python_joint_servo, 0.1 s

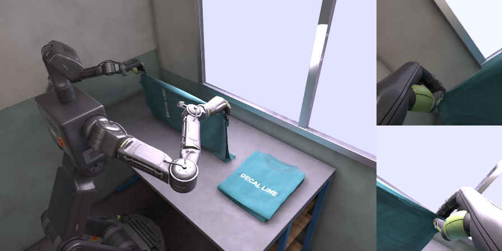R joints 53 70 -52 120 21 -51 64, 564 -307 318, 59 0 -81, 81 0 59, 0, tips 15 45 121, 16 60 125, 4 57 125, -12 52 122, -28 53 109. L joints 50 70 -48 119 23 -51 61, 564 313 317, 57 0 -82, -82 0 -57, 0, tips 14 -51 120, 20 -57 126, 4 -54 125, -12 -50 122, -27 -51 109. Torso joints 461. Base. Camera -240 -1030 1061, 51 62 -60, 73 -68 -7
right.servo_j([0.922, 1.229, -0.900, 2.098, 0.365, -0.898, 1.117])
right.gripper.move(0.000)
right.move_thumb(0.015, 0.045, 0.121)
right.move_index(0.016, 0.060, 0.125)
right.move_middle(0.004, 0.057, 0.125)
right.move_ring(-0.012, 0.052, 0.122)
right.move_little(-0.028, 0.053, 0.109)
left.servo_j([0.879, 1.228, -0.839, 2.084, 0.405, -0.892, 1.072])
left.gripper.move(0.000)
left.move_thumb(0.014, -0.051, 0.120)
left.move_index(0.020, -0.057, 0.126)
left.move_middle(0.004, -0.054, 0.125)
left.move_ring(-0.012, -0.050, 0.122)
left.move_little(-0.027, -0.051, 0.109)
torso.move(0.461)
base.move(0.000, 0.000, 0.000)

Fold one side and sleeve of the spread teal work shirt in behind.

right.servo_j([0.868, 1.269, -0.903, 2.147, 0.338, -0.899, 1.162])
right.move_thumb(0.020, 0.075, 0.104)
right.move_index(0.020, 0.037, 0.115)
right.move_middle(0.005, 0.046, 0.121)
right.move_little(-0.027, 0.053, 0.109)
left.servo_j([0.818, 1.271, -0.841, 2.133, 0.375, -0.886, 1.123])
left.move_thumb(0.020, -0.076, 0.104)
left.move_index(0.020, -0.035, 0.116)
left.move_middle(0.005, -0.044, 0.120)
